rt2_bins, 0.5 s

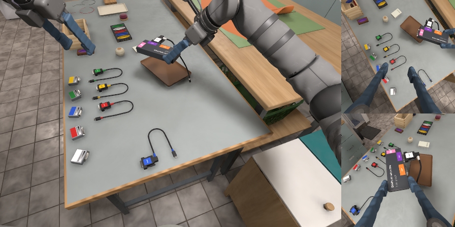R 654 38 225, 26 57 -78, 90 -43 -1, 59. L 537 294 315, 37 -10 -93, -26 -97 0, 60. Camera 95 6 600, 62 5 -79, 7 -100 0

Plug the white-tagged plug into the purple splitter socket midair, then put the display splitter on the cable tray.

0 197 128 85 128 128 105 155 127 132 128 128 128 128 131
